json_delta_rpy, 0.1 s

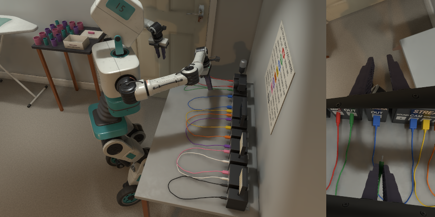R 602 -86 108, 23 -18 -96, -62 -79 0, 9. L 409 287 173, 20 21 -96, 71 -70 0, 30. Base. Camera -140 -1239 1159, 25 69 -68, 93 -36 -2

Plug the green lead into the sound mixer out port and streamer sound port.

{"right": {"position": {"x": 6.9, "y": -19.5, "z": -6.9}, "rotation": {"roll": 0.3, "pitch": 0.0, "yaw": 0.9}, "grip": 0.00}}
